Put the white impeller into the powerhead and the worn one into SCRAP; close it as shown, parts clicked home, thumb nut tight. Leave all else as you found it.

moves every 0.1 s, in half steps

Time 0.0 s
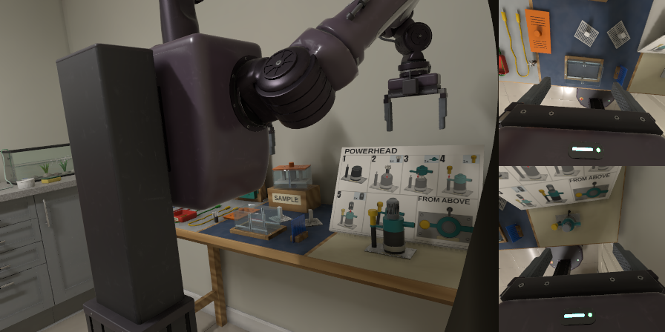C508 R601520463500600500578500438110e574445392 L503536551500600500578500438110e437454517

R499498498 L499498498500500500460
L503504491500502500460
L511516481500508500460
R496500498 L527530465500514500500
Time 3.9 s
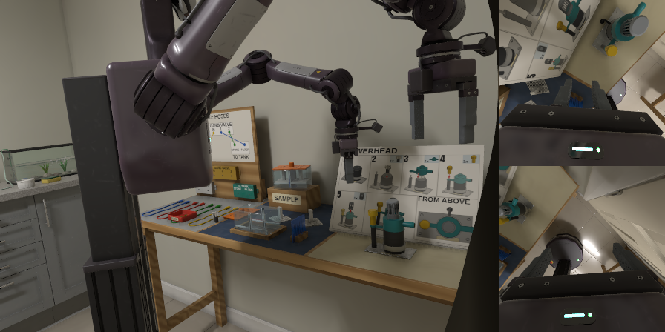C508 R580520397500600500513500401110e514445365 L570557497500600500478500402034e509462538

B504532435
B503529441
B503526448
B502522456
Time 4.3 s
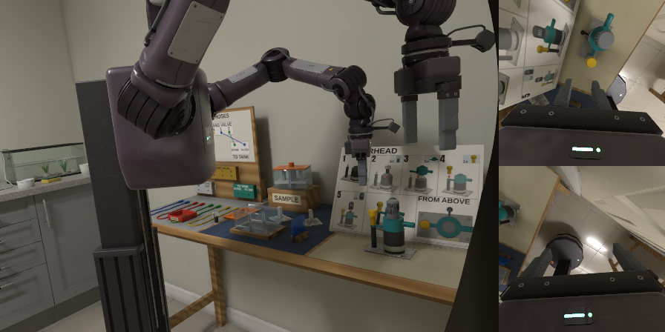C508 R568520386500600500496500400110e497445366 L576557486500600500462500408034e523462537

B502517464
B501513473
B501509483
B500504492
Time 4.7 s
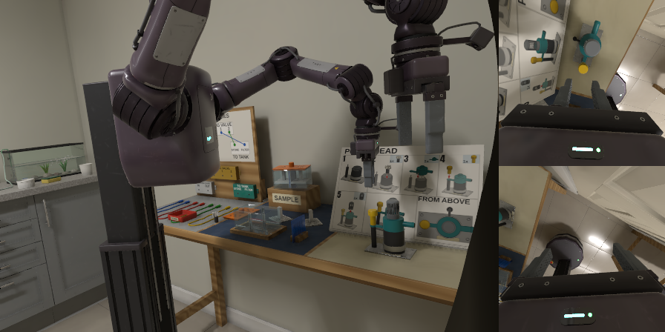C508 R563520382500600500488500401110e489445367 L578557481500600500455500411034e530462535

hold
hold
hold
hold
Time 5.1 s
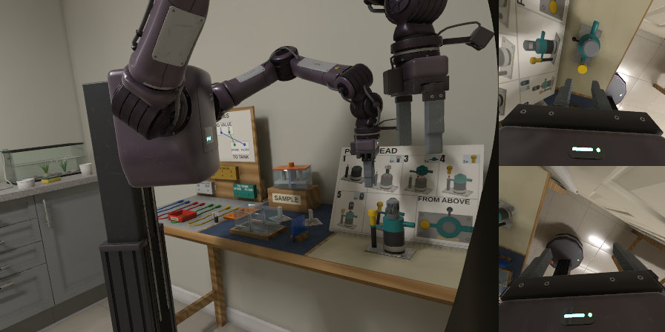C508 R563520381500600500488500401110e489445367 L578557481500600500455501411034e531462535

hold
L498514501500506500500
L500532500500512500500
L502554499500520500500
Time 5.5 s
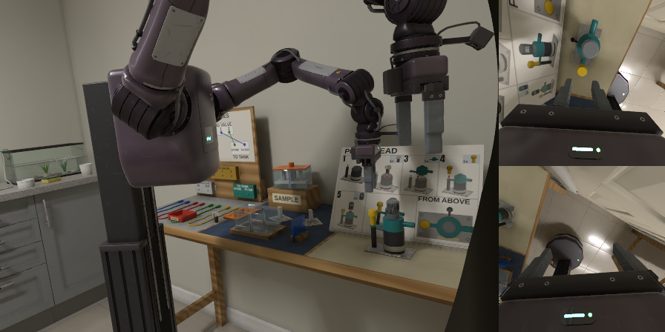C508 R563520382500600500488500401110e489445367 L578562481500600500450500414034e531463534

L503570498500524500500
L502568499500524500500e518550488
L498556501500520500500
L498538504497514499500
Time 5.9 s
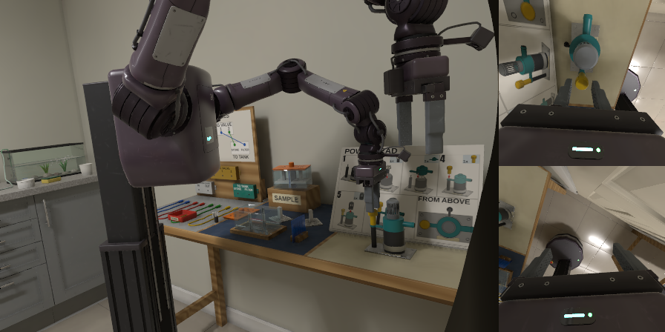C508 R563520381500600500488500401110e489445367 L579575480500600501437500422034e535472532

L497524502497518499500
L497510502500550500500e504514495
L497502502502588499500e503508493
L498500501500606500500e501504494
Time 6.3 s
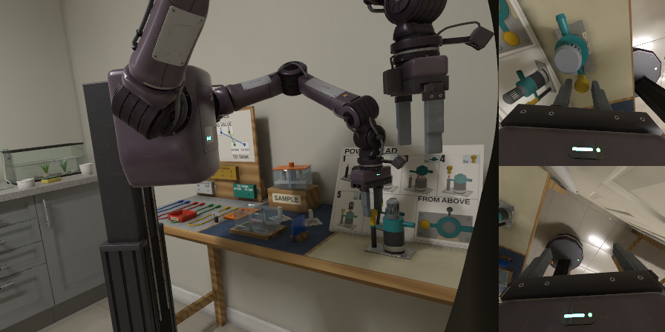C508 R563520382500600500488500401110e489445367 L578578480500600500412500452034e535474532

L498498501500610500500e501502494
L498498501500608500500e501502494
L498498501499608498500e501502494
L498498501500610500500e501504494
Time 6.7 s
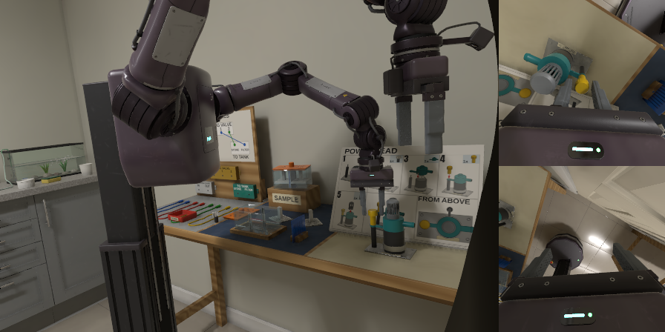C508 R563520382500600500488500401110e489445367 L579578480500600500409500542034e535474532

L498498504500610500500e501502494
L497500502500610500500e501502494
L498498501500608500500e501504494
L498498501500610500500e502508496
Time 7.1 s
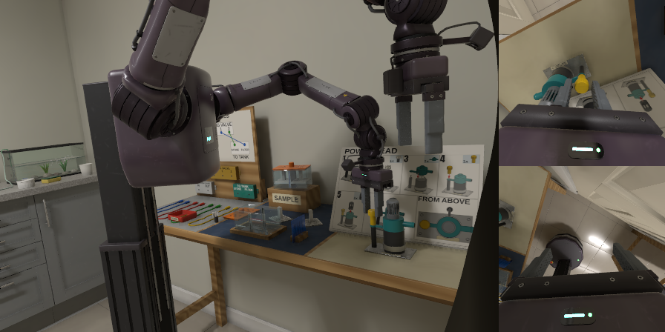C508 R563520382500600500488500401110e489445367 L579578480500600500470500595034e535474532

L498498501499610498500
L497500502499608498500e501500494
L497498502500600500500e503512498
L497500502500564500500
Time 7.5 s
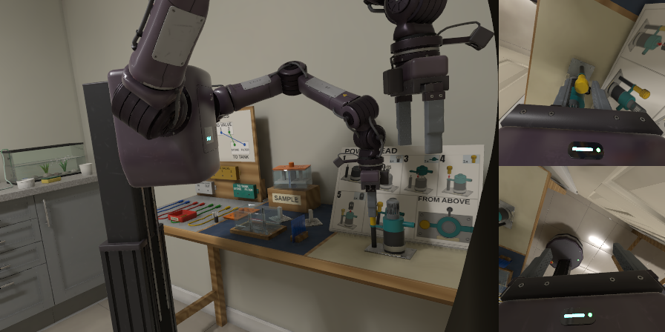C508 R563520382500600500488500401110e489445367 L579578480500600500544500590034e535474532

hold
L498498501500504500500
L498498501500500500465
hold
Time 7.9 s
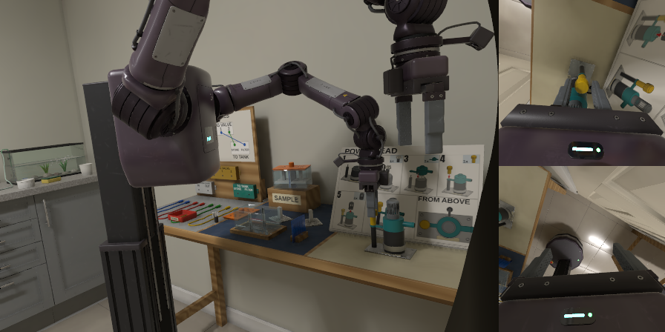C508 R563520382500600500488500401110e489445367 L579578480500600500548500588034e535474532

hold
hold
hold
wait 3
L497498502500454500500
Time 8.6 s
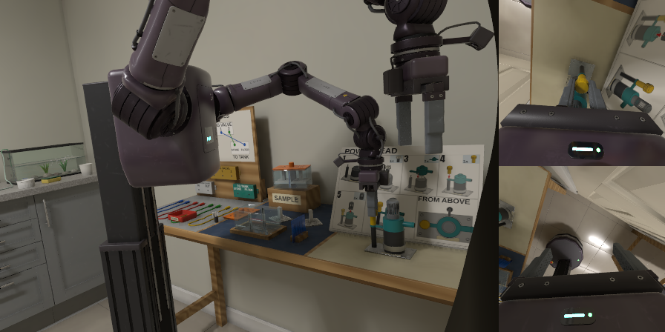C508 R563520382500600500488500401110e489445367 L579578480500600500548500588023e535474532

L497498502500410500500
L497498502500394500500
L497498502500392500500
L498498501500392500500
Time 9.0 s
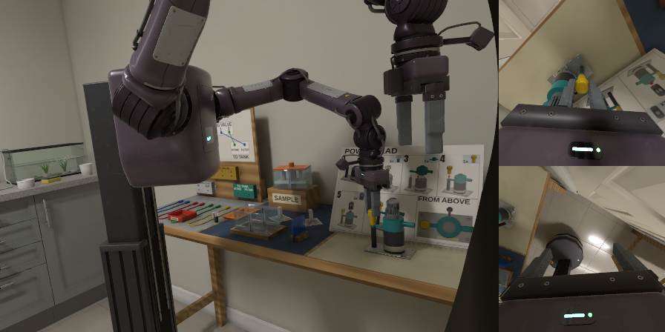C508 R563520382500600500488500401110e489445367 L579578480500600500476500597023e536480535

L498498501500394500500
L498498501500394500500e502514499
L498498501500394500500e501502494
L498498501500394500500e501502494
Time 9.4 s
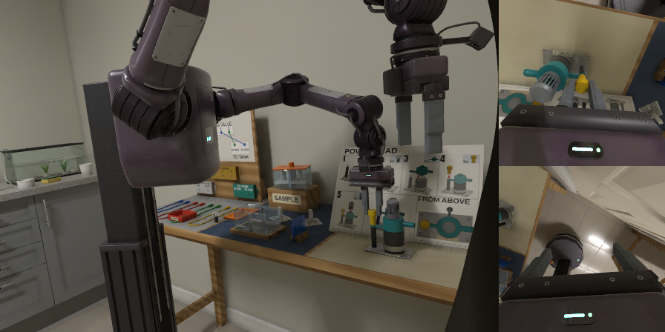C508 R563520382500600500488500401110e489445367 L579578480500600500419500558023e536483536

L498498501500394500500e501502494
L498498501500394500500e501500494
L498498501500394500500e501502494
L498498501500392500500e501502494
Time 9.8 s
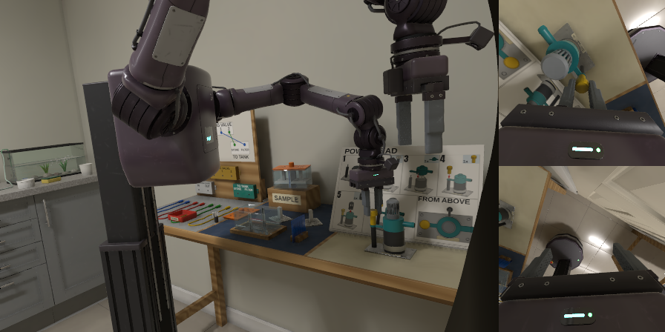C508 R563520382500600500488500401110e489445367 L579578480500600500404500472023e536483536

L498498501500392500500e501502494
L498498501500394500500e501500494
L498498501500394500500e501502494
L498498501500394500500e501502494
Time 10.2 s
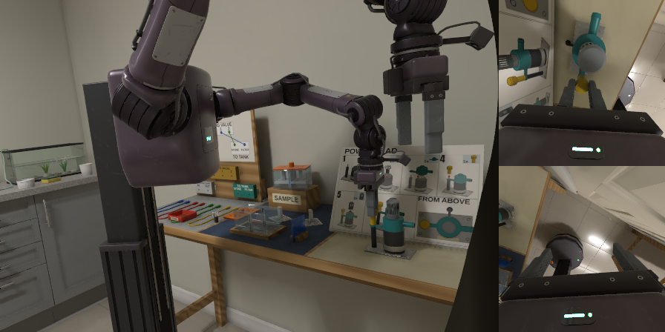C508 R563520382500600500488500401110e489445367 L579578480500600500455500411023e536483536

L498498501500400500510
L498498501500438500500
L498498501500478500500
hold
